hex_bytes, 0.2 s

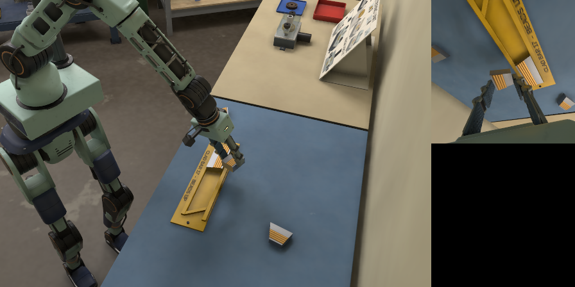R 51 895 828, 35 93 8, -76 24 61, 49. Camera 1852, 0 71 70, 100 -1 0

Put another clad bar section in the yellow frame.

9A99227A46957185EBB70
